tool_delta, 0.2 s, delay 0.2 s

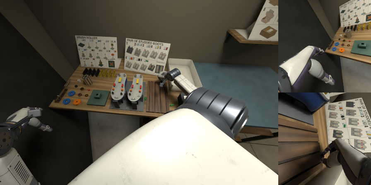R 211 632 583, 27 94 22, -64 0 77, 2, tips 15 35 124, 16 59 126, 7 45 63, -10 43 56, -22 42 50. L -437 418 146, -4 98 20, 69 18 -70, 96, tips 15 12 123, 21 -106 124, 4 -106 125, -13 -107 122, -28 -104 102. Base. Head -40 54. Camera 671, 0 81 58, 100 0 0

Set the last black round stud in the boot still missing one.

R543482480490500474499t501510497i501490497m500500501r500500500l500500500 L500500500 B500500500
